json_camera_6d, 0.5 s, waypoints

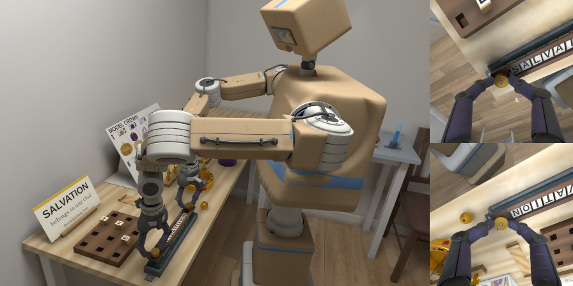R -95 222 1052, -4 91 42, -74 26 -62, 21, tips 0 -20 146, 0 18 146. L -177 314 845, -4 91 42, 71 -27 65, 23, tips 0 20 146, 0 -19 147. Base. Camera 725, 4 -91 -42
{"right": {"position": [-0.095, 0.222, 1.052], "rotation": [0.673, 0.339, -0.657, -0.738, 0.255, -0.625], "gripper": 0.021, "thumb": [0.000, -0.020, 0.146], "index": [0.000, 0.018, 0.146]}, "left": {"position": [-0.177, 0.314, 0.845], "rotation": [-0.701, -0.328, 0.633, 0.712, -0.269, 0.649], "gripper": 0.023, "thumb": [0.000, 0.020, 0.146], "index": [0.000, -0.019, 0.147]}, "base": [0.000, 0.000, 0.000]}

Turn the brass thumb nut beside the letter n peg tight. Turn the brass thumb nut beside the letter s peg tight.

{"right": {"position": [-0.094, 0.220, 1.050], "rotation": [0.999, 0.041, 0.016, -0.003, 0.422, -0.907], "gripper": 0.034, "thumb": [0.000, -0.026, 0.146], "index": [0.000, 0.025, 0.146]}, "left": {"position": [-0.176, 0.313, 0.843], "rotation": [-0.999, -0.026, -0.042, -0.027, -0.423, 0.906], "gripper": 0.033, "thumb": [0.000, 0.024, 0.146], "index": [0.000, -0.024, 0.146]}, "base": [0.000, 0.000, 0.000]}
